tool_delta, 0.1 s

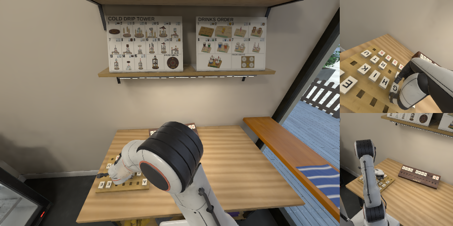R -251 761 417, -1 100 1, -7 -1 100, 17, tips 21 39 176, 21 93 177, 10 61 96, -14 57 86, -30 57 78. Base. Camera 805, 0 56 83, 100 0 0

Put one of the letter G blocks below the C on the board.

R497505480499500507485t501511498i501490498m500500496r499501496l500501497 B500500500
